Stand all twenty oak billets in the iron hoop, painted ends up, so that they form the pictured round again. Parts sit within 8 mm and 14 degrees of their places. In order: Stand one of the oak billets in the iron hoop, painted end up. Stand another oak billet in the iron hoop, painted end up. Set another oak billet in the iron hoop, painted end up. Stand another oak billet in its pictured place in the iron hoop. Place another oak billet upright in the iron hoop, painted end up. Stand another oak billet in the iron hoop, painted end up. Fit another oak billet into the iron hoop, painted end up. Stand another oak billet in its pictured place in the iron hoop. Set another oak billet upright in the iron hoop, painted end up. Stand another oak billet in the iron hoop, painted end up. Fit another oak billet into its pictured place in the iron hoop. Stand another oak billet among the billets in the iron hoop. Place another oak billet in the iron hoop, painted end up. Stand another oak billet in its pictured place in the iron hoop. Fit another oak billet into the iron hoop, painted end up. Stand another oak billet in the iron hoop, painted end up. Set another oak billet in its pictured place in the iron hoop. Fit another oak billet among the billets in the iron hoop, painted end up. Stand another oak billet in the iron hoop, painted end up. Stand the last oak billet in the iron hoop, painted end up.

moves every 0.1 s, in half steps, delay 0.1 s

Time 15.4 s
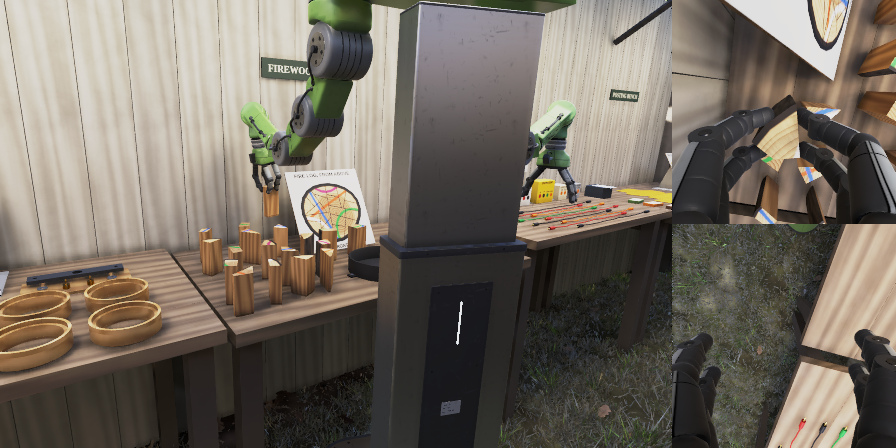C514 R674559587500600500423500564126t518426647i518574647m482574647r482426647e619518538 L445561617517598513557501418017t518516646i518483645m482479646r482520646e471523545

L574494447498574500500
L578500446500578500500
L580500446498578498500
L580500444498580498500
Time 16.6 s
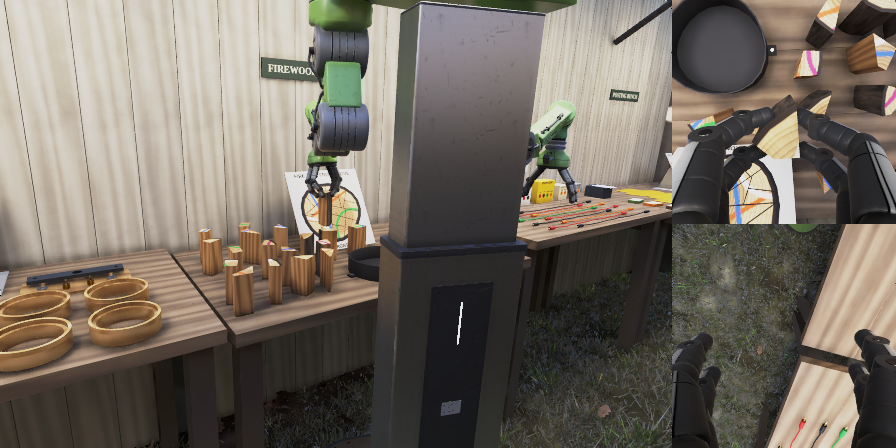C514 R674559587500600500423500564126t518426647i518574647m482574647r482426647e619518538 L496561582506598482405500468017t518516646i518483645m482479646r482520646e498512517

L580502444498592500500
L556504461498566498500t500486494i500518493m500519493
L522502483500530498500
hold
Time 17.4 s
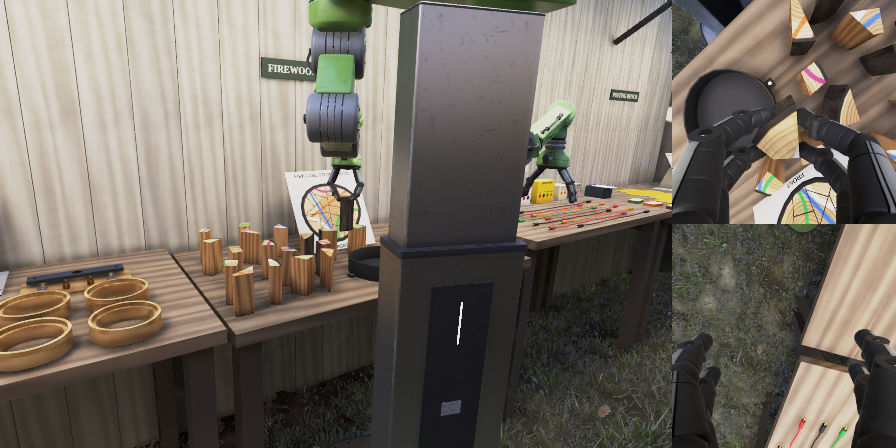C514 R674559587500600500423500564126t518426647i518574647m482574647r482426647e619518538 L508562574497598480401500516017t518516646i518483646m482479646r482520646e502513511

L501504496500504500500
L505512491500508500500
L514520486502520500500
L526528479500532500500
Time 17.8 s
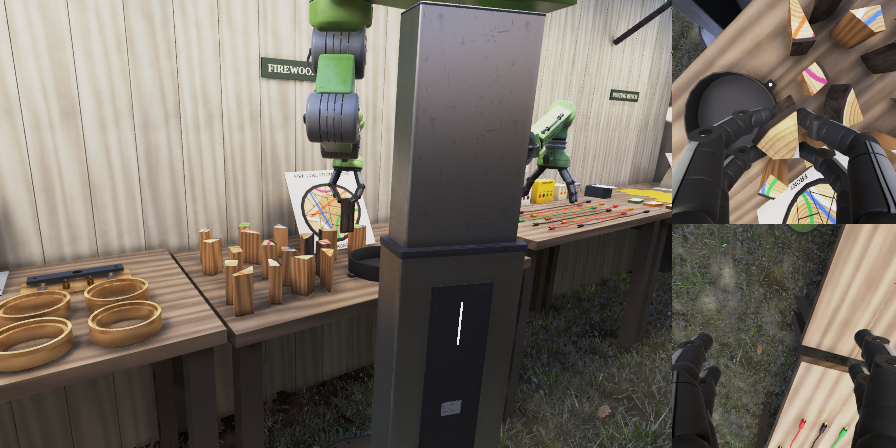C514 R674559587500600500423500564126t518426647i518574647m482574647r482426647e619518538 L510564573495598481403500524017t518516646i518483646m482479646r482520646e502515509

L537528471500544502500
L544524466500554500500
L546516464500556500500
Re500498500 L544506466500556500500e503512475
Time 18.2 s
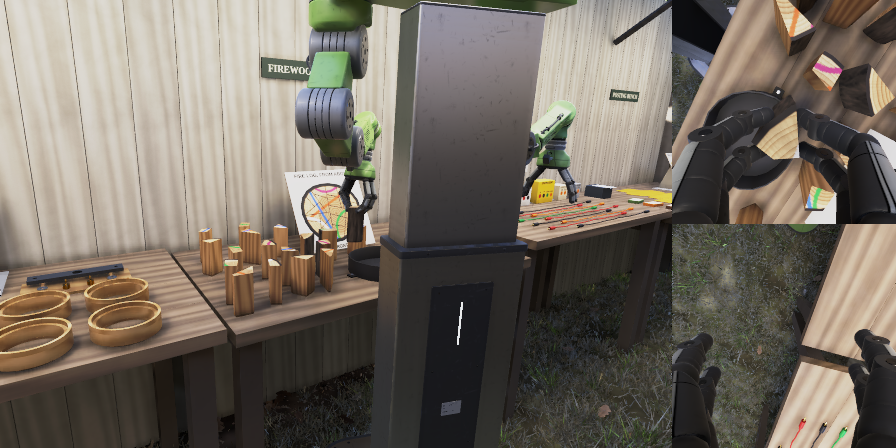C514 R674559587500600500423500564126t518426647i518574647m482574647r482426647e619518538 L519570566487598484418499558017t518516646i518483646m482479646r482520646e504518503

L544500466500556500500e501508476
L544500466500554500500e499500478
L539498469500548498500e498500482
L531498474500538498500
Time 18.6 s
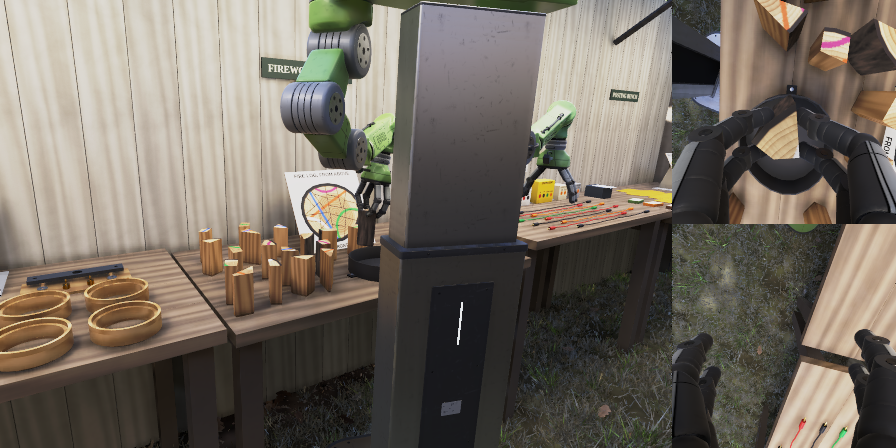C514 R674559587500600500423500564126t518426647i518574647m482574647r482426647e619517538 L528570560482598490448499586017t518516646i518483646m482479646r482520646e503519499

L518498484500524500500
L509498491500512500500
L501500496
hold
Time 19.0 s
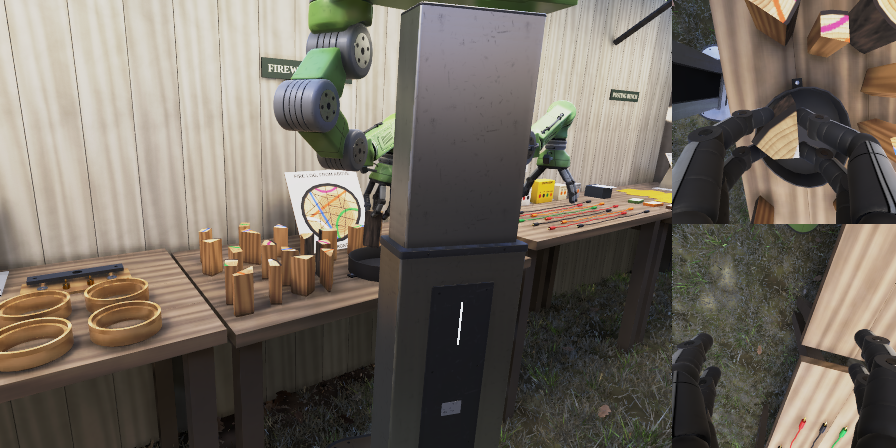C514 R674559587500600500423500564126t518426647i518574647m482574647r482426647e619517538 L531570558481598493459499591017t518516646i518483646m482479646r482520646e503519497

hold
hold
hold
L500498498500502500500
hold
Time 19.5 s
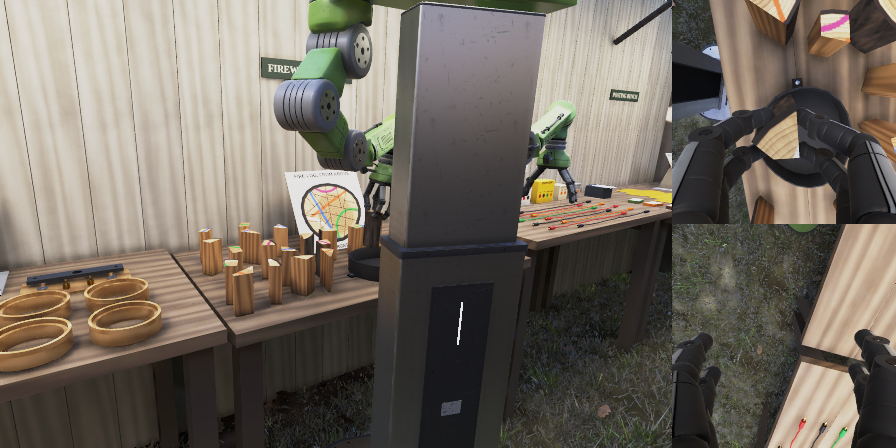C514 R674559587500600500423500564126t518426647i518574647m482574647r482426647e619517538 L531570558481598492459499591017t518516646i518483646m482479646r482520646e503519497

L498498496500504498500
L496498497500508496500
L496498497500512496500
L496500497500512496500
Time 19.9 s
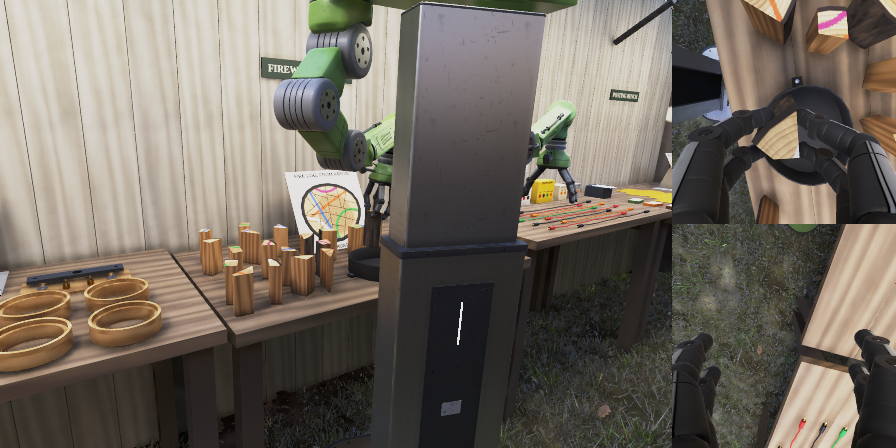C514 R674559587500600500423500564126t518426647i518574647m482574647r482426647e619517538 L531570558482598493465500594017t518516646i518483646m482479646r482520646e502519496

L498500498500508496500
L498502498500506498500
L498508498
L498526498
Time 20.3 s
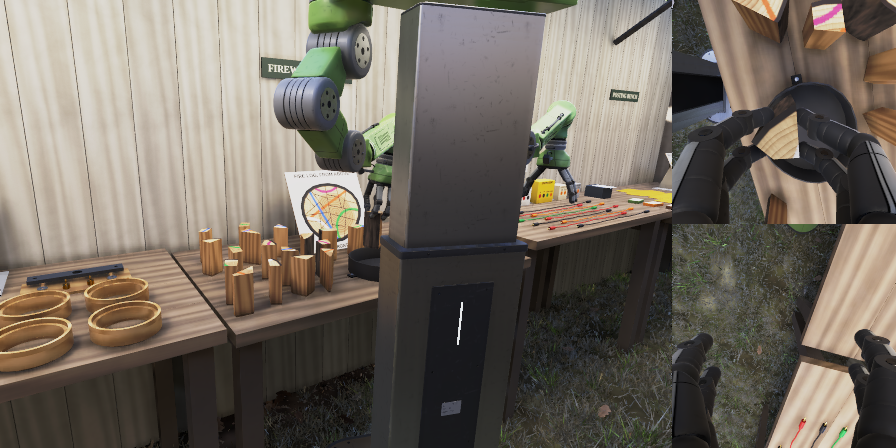C514 R674559587500600500423500564126t518426647i518574647m482574647r482426647e619517538 L530571558483598493469501595017t518516646i518483646m482479646r482520646e502520496

L500550498
L500558496
L498550498
L498544498502500498500
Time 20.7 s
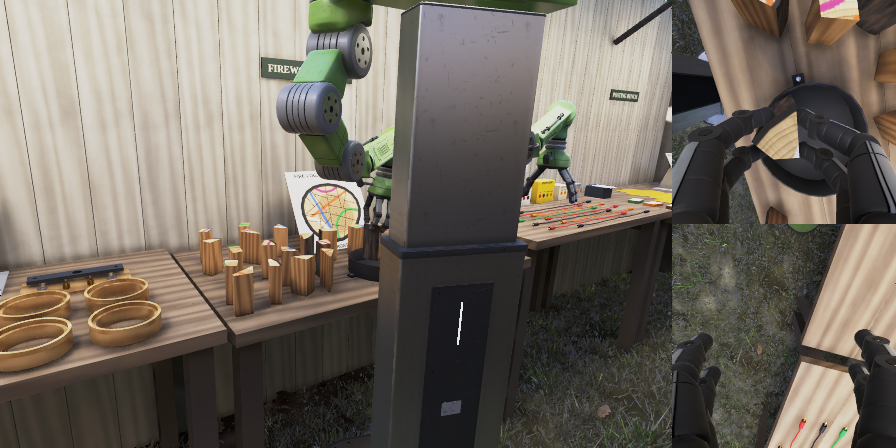C514 R674559587500600500423500564126t518426647i518574647m482574647r482426647e619517538 L530582558483598493469501595017t518516646i518483646m482479646r482520646e502526496

L498542496
L497538494
L497534494
L498528496
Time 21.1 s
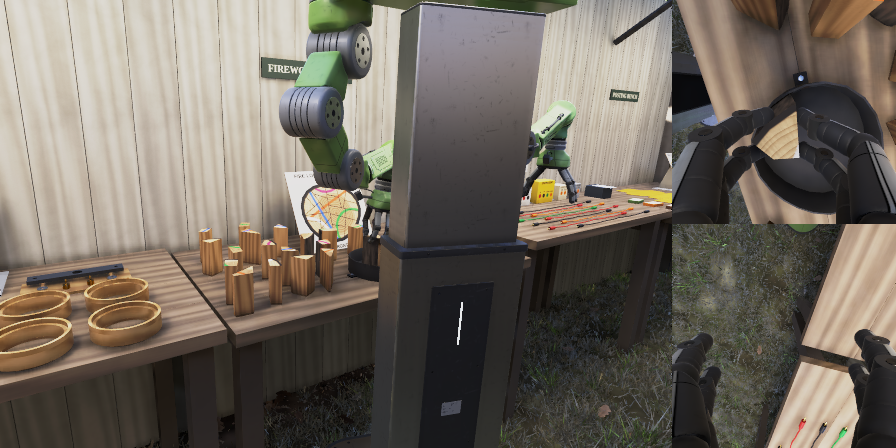C514 R674559587500600500423500564126t518426647i518574647m482574647r482426647e619517538 L530591557484598494469501595017t518516646i518483646m482479646r482520646e501531495

L498520498
L498512498t500493497i500509497m500510497r500491497
Lt500501500i500501500m500501500r500499500e502510502
Li500499500m500499500r500501500
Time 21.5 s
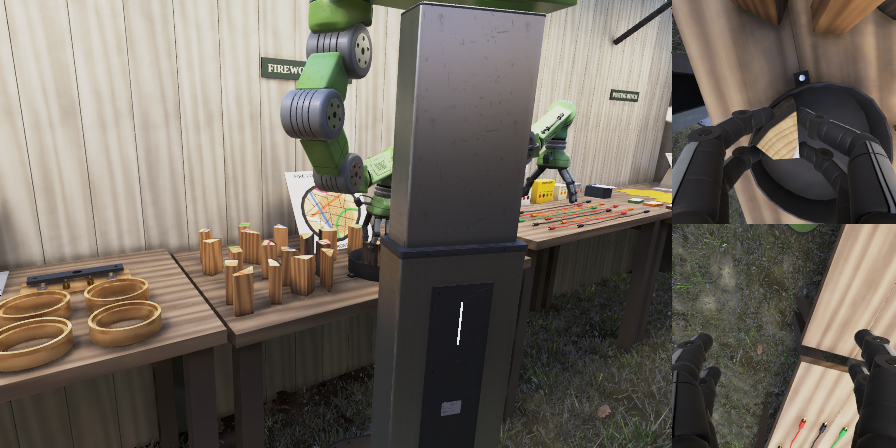C514 R674559587500600500423500564126t518426647i518574647m482574647r482426647e619517538 L530594557484599494469501595018t518517646i518482646m482478646r482521646e501532494

Lt500502500i500499500m500498500r500502500
Lt500502500i500498500m500498500r500502500
Li500498500m500498500r500502500
Lt500501500
Lr500500499
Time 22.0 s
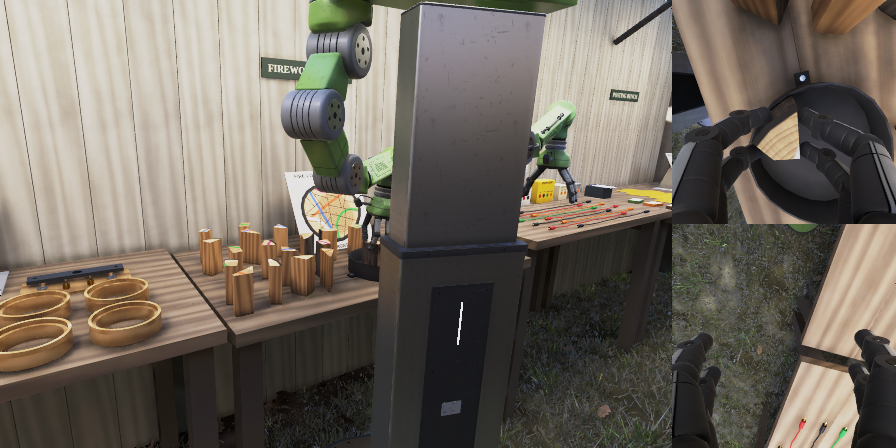C514 R674559587500600500423500564126t518426647i518574647m482574647r482426647e619517538 L530594557484599494469501595024t518519646i518480646m482475646r482523646e501533494

Lt500505500i500496500m500497500r500502500
Li500496500r500501500
Lt500505500i500496500r500502501
Lm500501500
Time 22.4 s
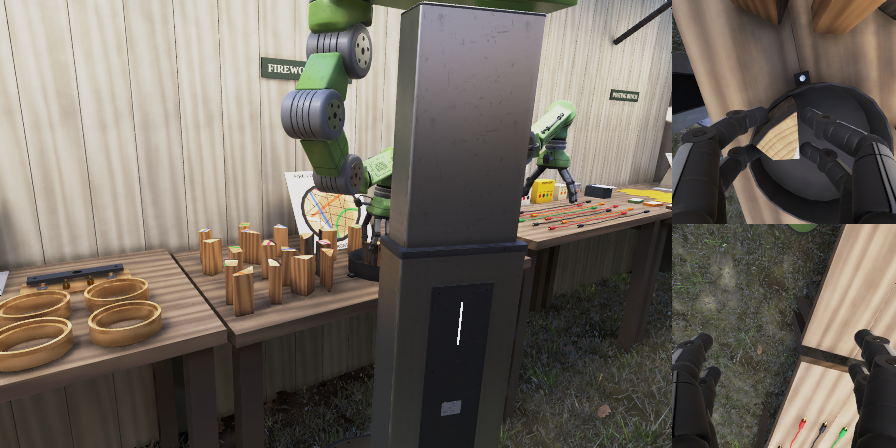C514 R674559587500600500423500564126t518426647i518574647m482574647r482426647e619517538 L530594557484599494469501595031t518524646i518476646m482473646r482524646e501533494

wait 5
L498500498
hold
hold
hold
L498482498
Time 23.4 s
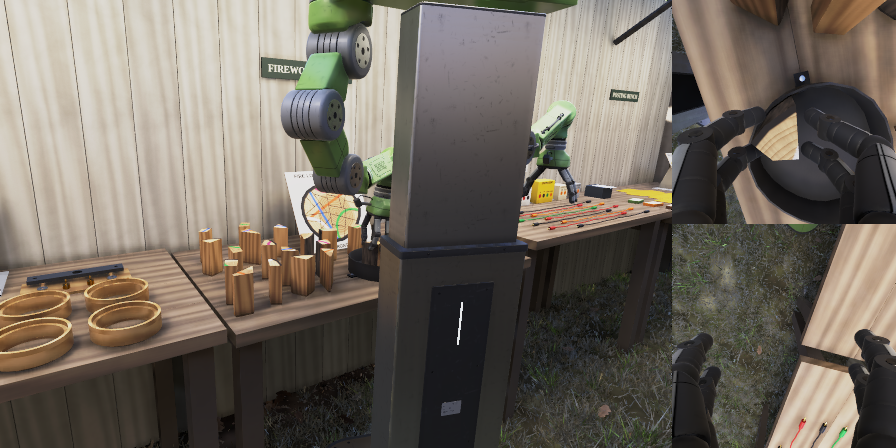C514 R674559587500600500423500564126t518426647i518574647m482574647r482426647e619517538 L530595557484599494469501595035t518526646i518475646m482474646r482526646e501533494

L498460498
L498440498500498500500
L495432505t500504500i500496500m500497500r500504500
L479452523500494500500t500506500i500493500m500494500r500506500
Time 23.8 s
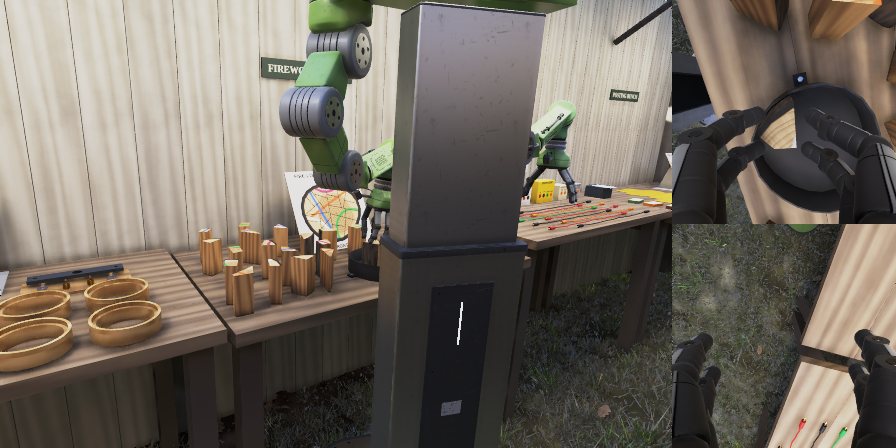C514 R674559587500600500423500564126t518426647i518574647m482574647r482426647e619517538 L530585558484599494469501595035t518526646i518475646m482474646r482526646e501528495

L461482541500490498500
L437496564502488498500
L417500581502484498500i500499500
L406500586502484498500
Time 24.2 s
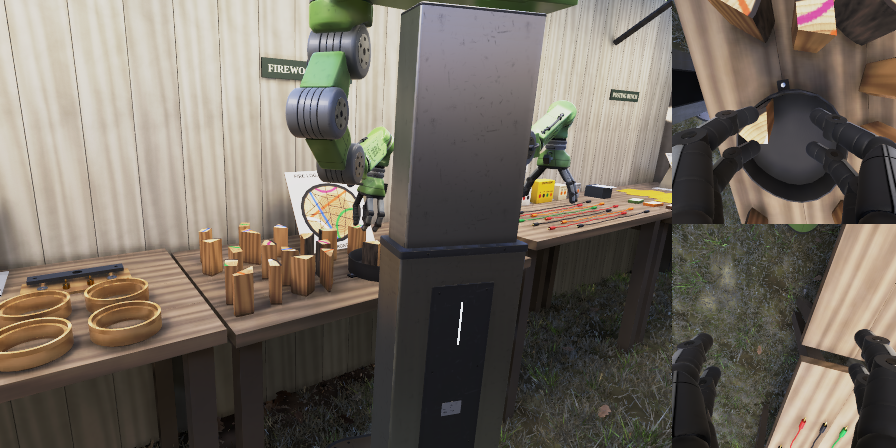C514 R674559587500600500423500564126t518426647i518574647m482574647r482426647e619517538 L519581569486599493461501592047t518531646i518468646m482468646r482531646e503527502

L399498583504486498500
L390498576504486498500
L385498567504486498500
L380498553506488497500
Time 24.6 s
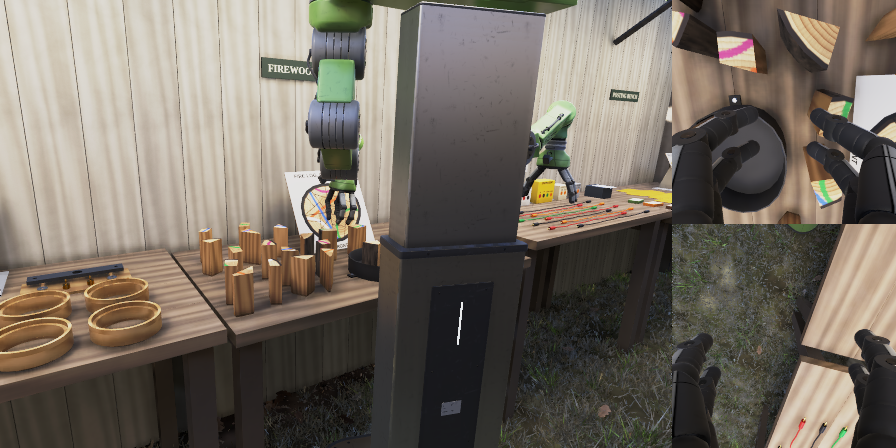C514 R674559587500600500423500564126t518426647i518574647m482574647r482426647e619517538 L497581587490599492451502587047t518531646i518468646m482468646r482531646e500526516

L374498542506490497500
L372500524504488498500
L370500508504488500500
L368498490506488499500
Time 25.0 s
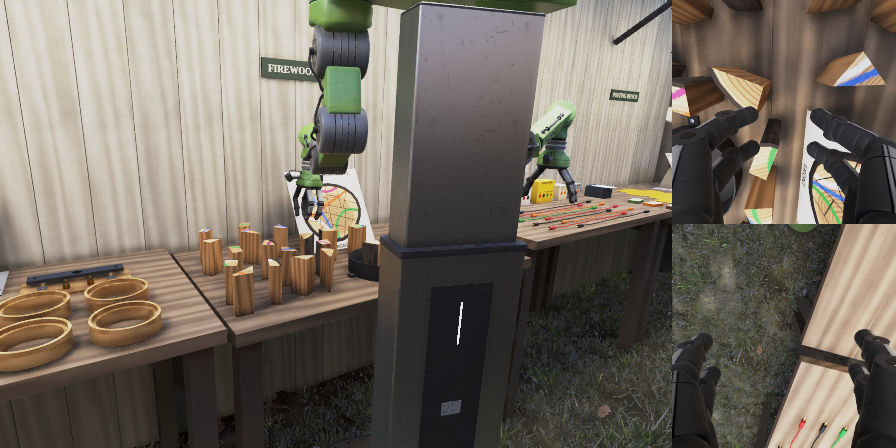C514 R674559587500600500423500564126t518426647i518574647m482574647r482426647e619517538 L470581595494600494443502582047t518531646i518468646m482468646r482531646e491525525

L370498474504488498500
L374498457504488500500
L380500444504488500500
L385500432504490500500
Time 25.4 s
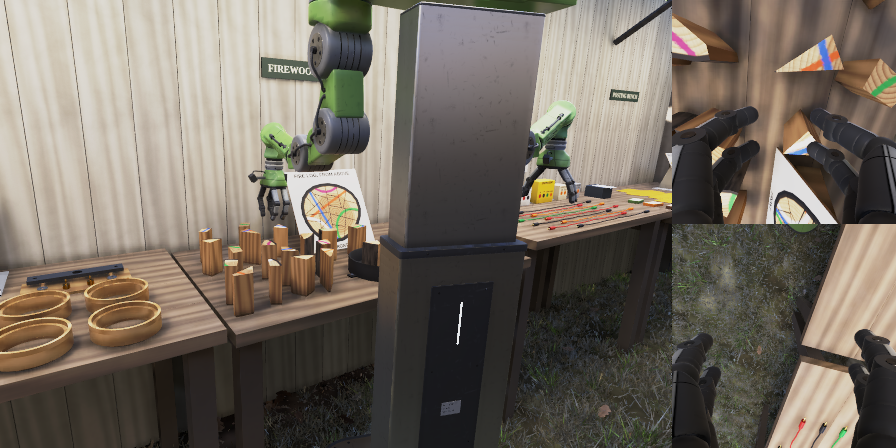C514 R674559587500600500423500564126t518426647i518574647m482574647r482426647e619517538 L442580589496600496436501577047t518531646i518468646m482468646r482531646e481524524

L392500423504490498500
L397500416504488498500
L405500413502488500500
L420508419502492500500
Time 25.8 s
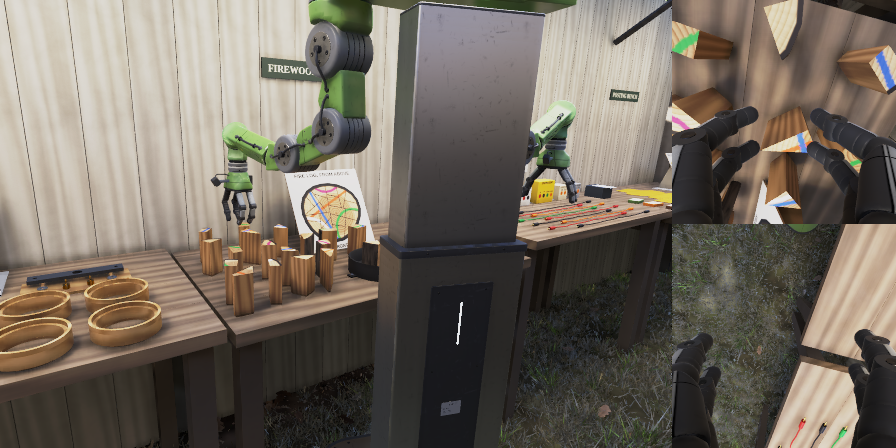C514 R674559587500600500423500564126t518426647i518574647m482574647r482426647e619517538 L418581572499600499429500571047t518531646i518468646m482468646r482531646e473524518

L437518431502494500500
L460522453500494500500
L481520476
L493512491
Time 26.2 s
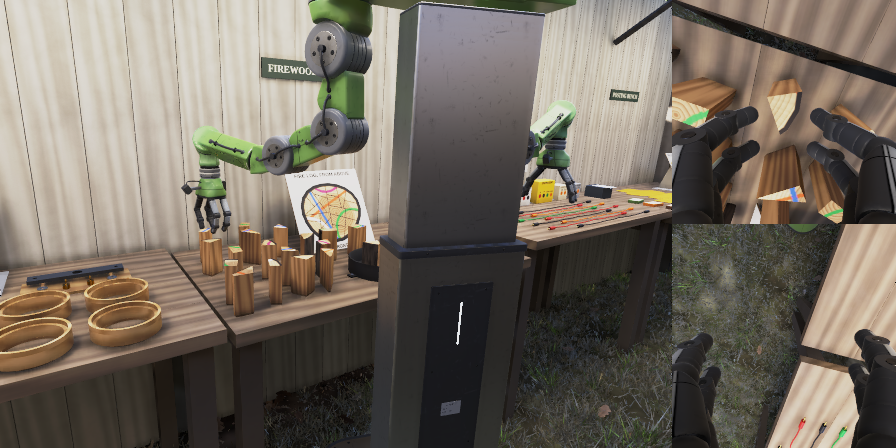C514 R674559587500600500423500564126t518426647i518574647m482574647r482426647e619517538 L406584559500600500426500567047t518531646i518468646m482468646r482531646e469525515

L500502496
hold
hold
hold
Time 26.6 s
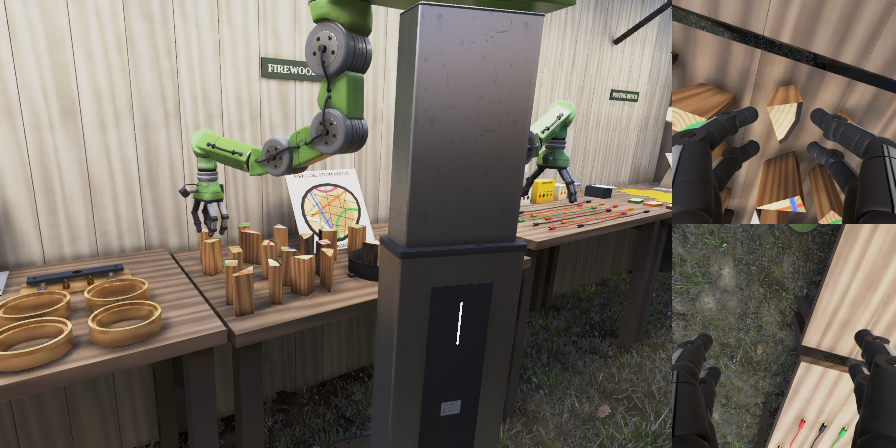C514 R674559587500600500423500564126t518426647i518574647m482574647r482426647e619517538 L406585558500600500426500567047t518531646i518468646m482468646r482531646e469525514

hold
L500510500
L500520500
L500528500e500502500
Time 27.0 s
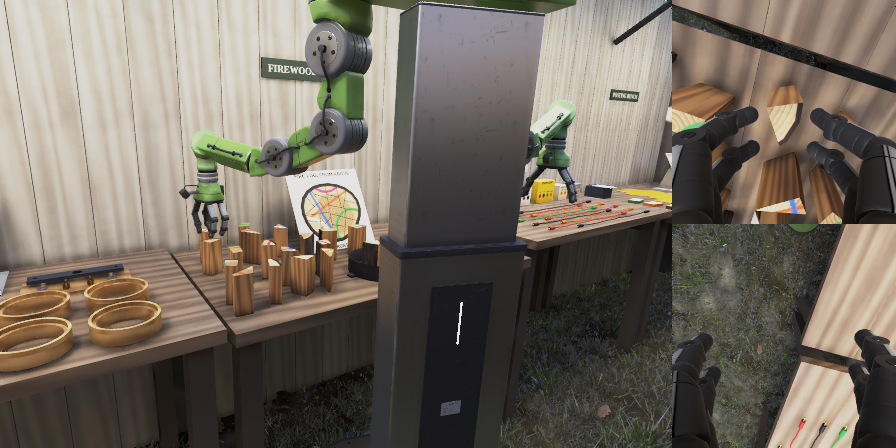C514 R674559587500600500423500564126t518426647i518574647m482574647r482426647e619517538 L406588559500600499426500567047t518531646i518468646m482468646r482531646e469526515

L502530498
L502532498
L500530498502500500500t500498500i500502500m500502500r500497500
L500516498t500496500i500505500m500505500r500495500
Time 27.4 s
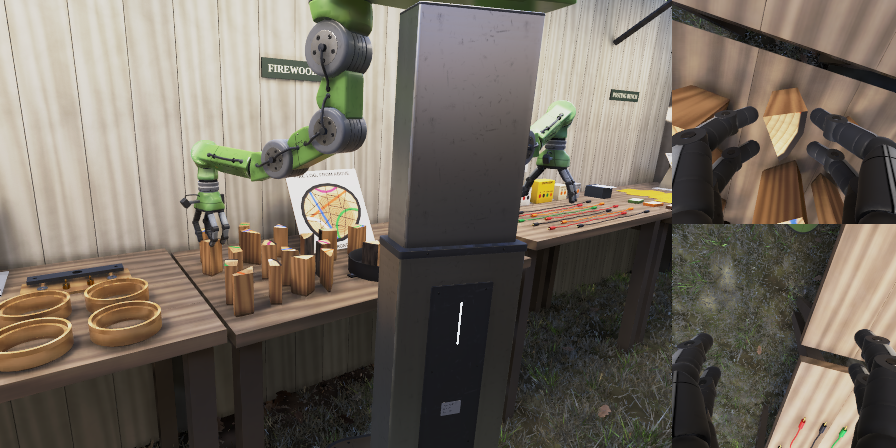C514 R674559587500600500423500564126t518426647i518574647m482574647r482426647e619517538 L406595559500600500426500567047t518531646i518468646m482468646r482531646e469527515

hold
Lt500496500i500505500m500505500r500495500
Lt500496500i500505500m500505500r500495500
Lm500505500r500495500
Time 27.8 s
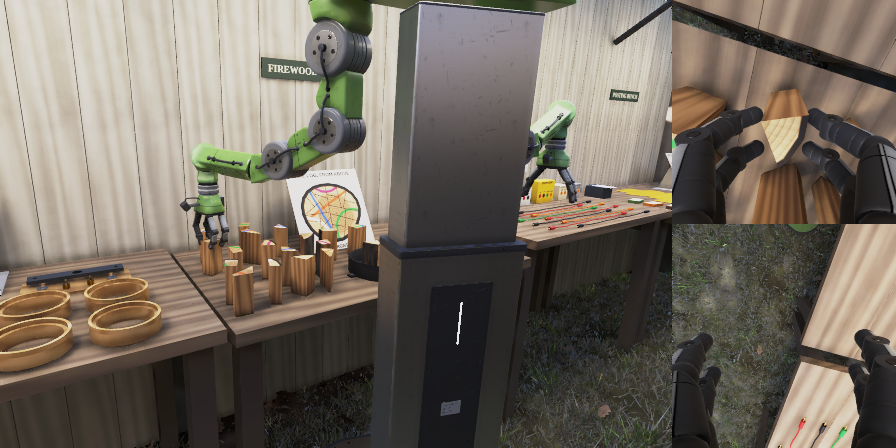C514 R674559587500600500423500564126t518426647i518574647m482574647r482426647e619517538 L406595559500600500426500567038t518527646i518473647m482474646r482525646e469527514

Lt500501500i500499500m500505500r500495500
Lm500505500r500495500
Lm500504500r500495500
Lm500504500r500495500
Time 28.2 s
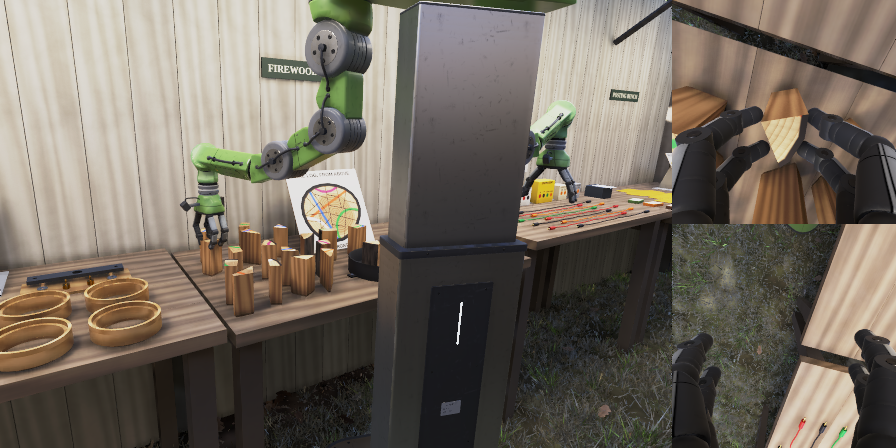C514 R674559587500600500423500564126t518426647i518574647m482574647r482426647e619517538 L406595559500600500426500567039t518528646i518472647m482480646r482519646e469527514

Lm500504500r500495500
Lm500504500r500495500
Lm500504500r500500501
Lm500502500r500501500
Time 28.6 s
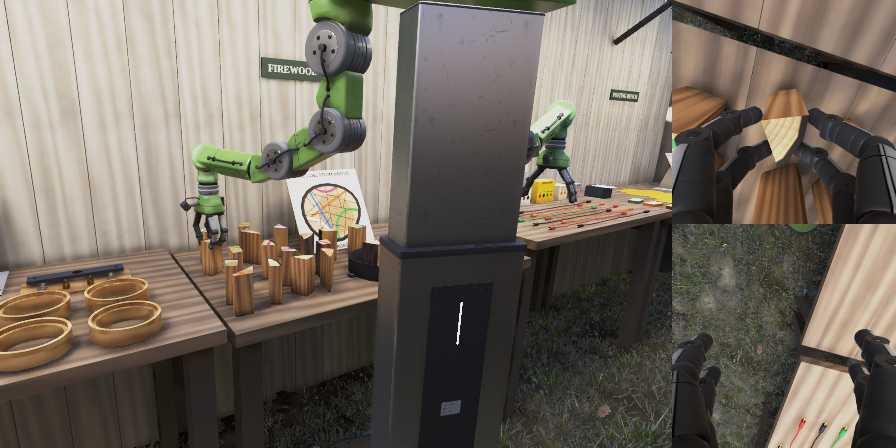C514 R674559587500600500423500564126t518426647i518574647m482574647r482426647e619517538 L406595559500600500426500567040t518528646i518472647m482483647r482516647e469527514

L500500498t500496500i500507499m500506498r500493498
Lt500493498i500511497m500509496r500488495
hold
Lt500493498i500511497m500511496r500488495
Lt500492498i500513496m500512495r500486494
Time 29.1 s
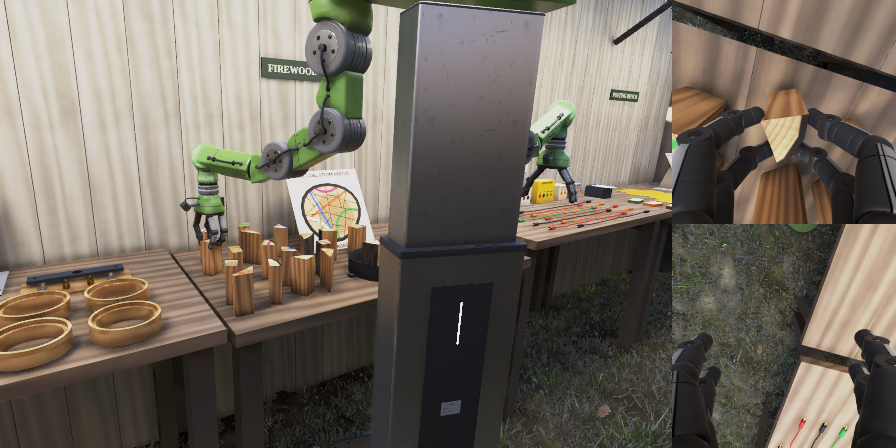C514 R674559587500600500423500564126t518426647i518574647m482574647r482426647e619517538 L406595559500600500426500567035t518526646i518474646m482485646r482515646e469527514

Lt500491498i500515496m500514495r500485494
hold
Li500516496r500485494
Lt500491497i500516495m500514494r500484493
L502498498t500490497
Li500517495m500515494r500483493
hold
Lt500489497
Li500518494m500516493r500482492
hold
L500490500i500519494m500517493r500481492
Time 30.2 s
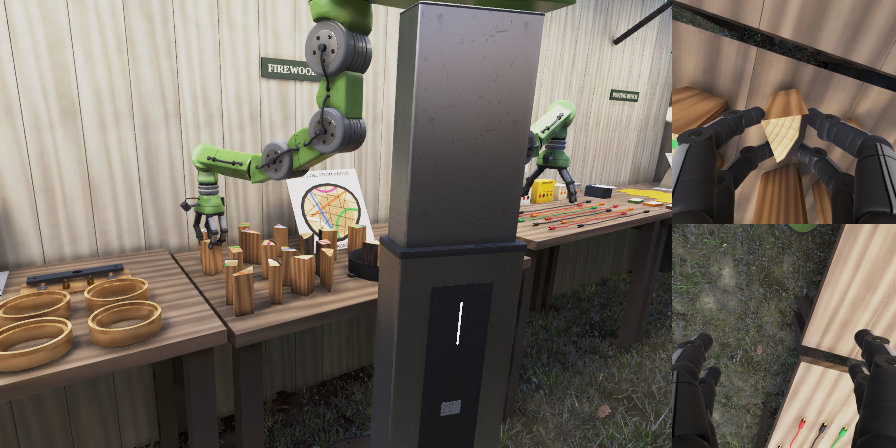C514 R674559587500600500423500564126t518426647i518574647m482574647r482426647e619517538 L406595559500600500426500567035t519525646i518475646m482486646r482515646e469527514

L500474500t500488497i500520494
L502444498t500488496i500520493r500480491
L502404498t500487496m500518492
L504380501i500521493
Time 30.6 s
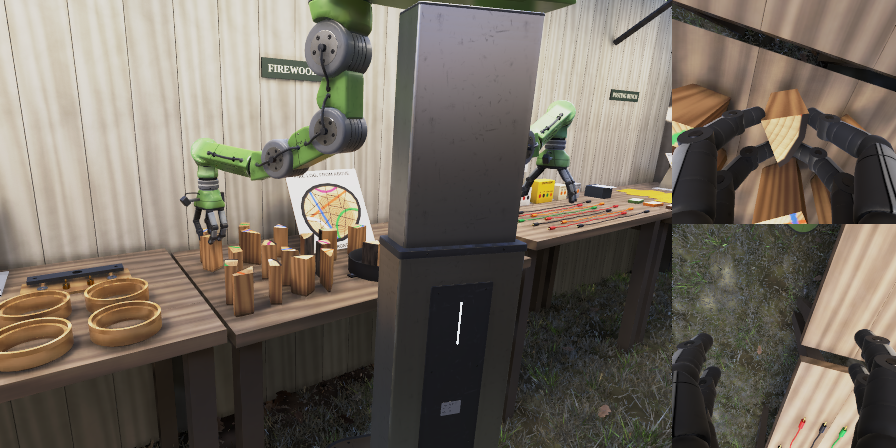C514 R674559587500600500423500564126t518426647i518574647m482574647r482426647e619517538 L406587559500600500426500567034t519525646i518475646m482486646r482514646e469524514

L511374505
L530396518500506498500
L557432537500512498500
L583468552498514498500
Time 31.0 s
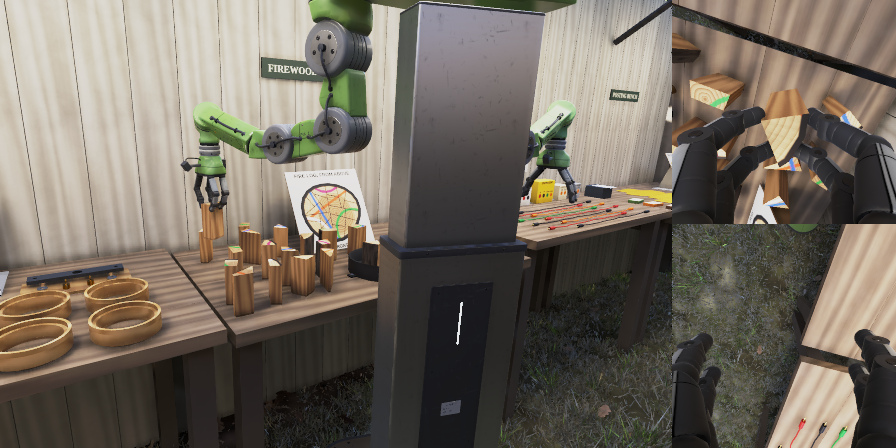C514 R674559587500600500423500564126t518426647i518574647m482574647r482426647e619517538 L411563562500600501428499569034t519525646i518475646m482486645r482514646e472515516

L602488562498518500500
L615496564500520500500
L618500560500522498500
L620500556500522498500
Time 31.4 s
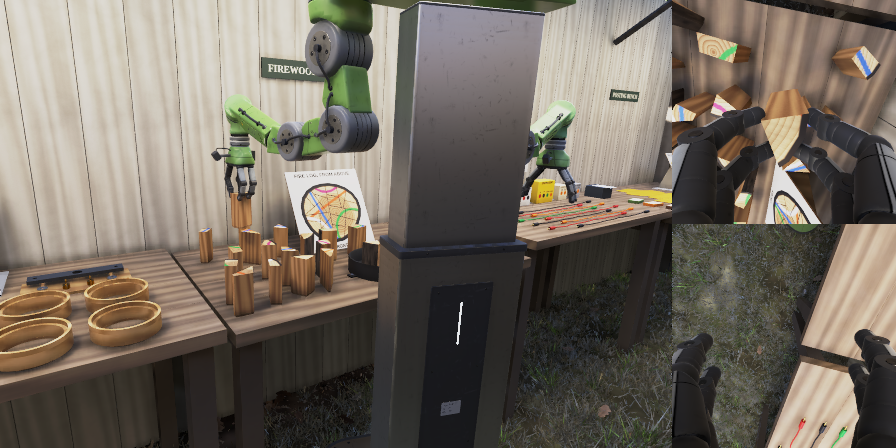C514 R674559587500600500423500564126t518426647i518574647m482574647r482426647e619517538 L433561576499600500438500579034t519525646i518475646m482486645r482514646e482516517

L619498552502522498500
L621500548502522498500
L622500543500524498500e535500506
L626500539500524498500e535498508
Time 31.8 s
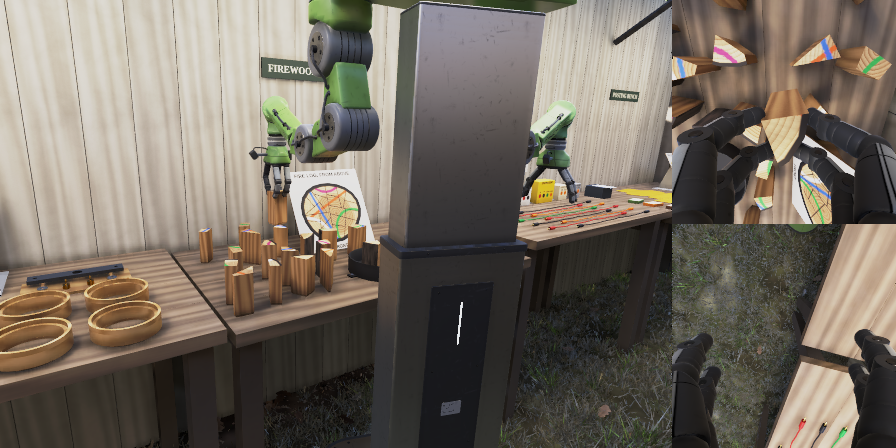C514 R674559587500600500423500564126t518426647i518574647m482574647r482426647e619517538 L460561587499600500453500588034t519525646i518475646m482486645r482514646e490517518

L627498535502524498500e533500508
L626498529502524498500e534502512
L628498523502524498500e534500512
L629500518500524498500
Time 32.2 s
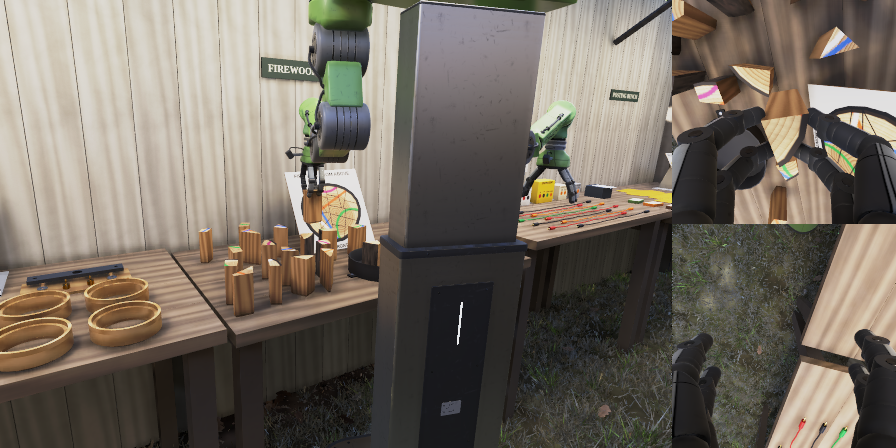C514 R674559587500600500423500564126t518426647i518574647m482574647r482426647e619517538 L488561595499600500470500595034t519525646i518475646m482486645r482514646e498517520

L631498514500524498500
L630498510502522498500
L630498506502522498500
L629498500500522498500
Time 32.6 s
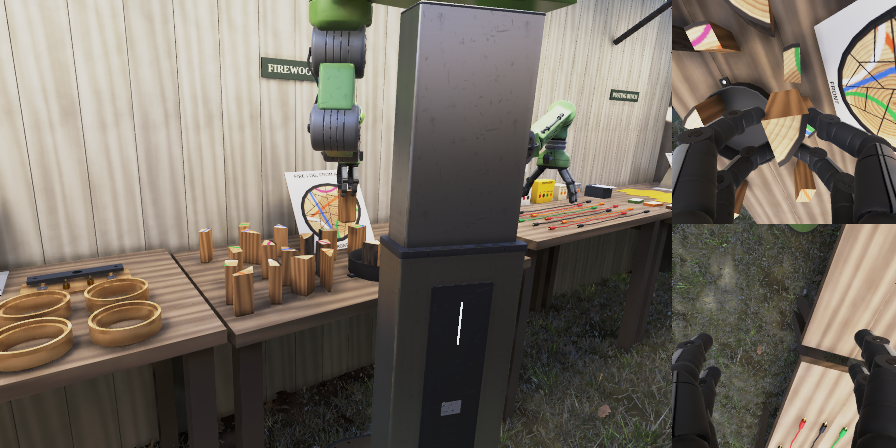C514 R674559587500600500423500564126t518426647i518574647m482574647r482426647e619517538 L517561598499600500487500599034t519525646i518475646m482486645r482514646e506517524

L629498496500520498500
L620500493502518498500
L606500491502516498500
L579504490500512498500
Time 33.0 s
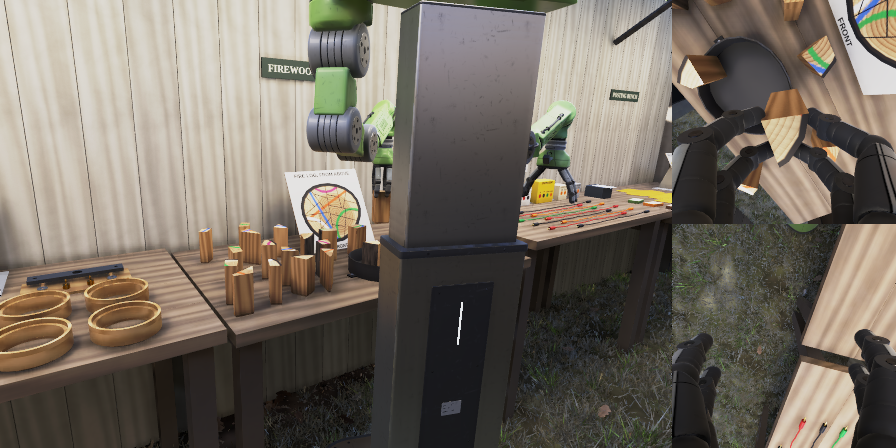C514 R674559587500600500423500564126t518426647i518574647m482574647r482426647e619517537 L544561597499600500502500600034t519525646i518475646m482486645r482514646e516517528

L543510493
L516512496502502498500
hold
hold
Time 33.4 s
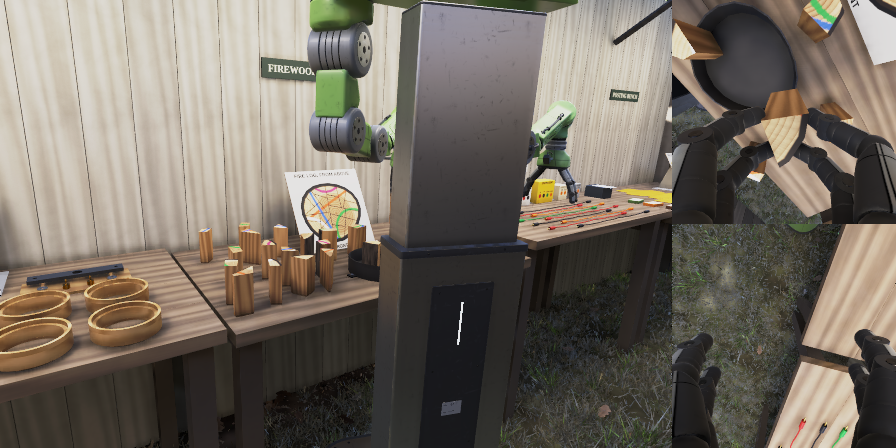C514 R674559587500600500423500564126t518426647i518574647m482574647r482426647e619517537 L554563596499600500506500600034t519525646i518475646m482486645r482514646e519518529

hold
L500498498t500487495m500517493
L500502498
L500510498500504500500
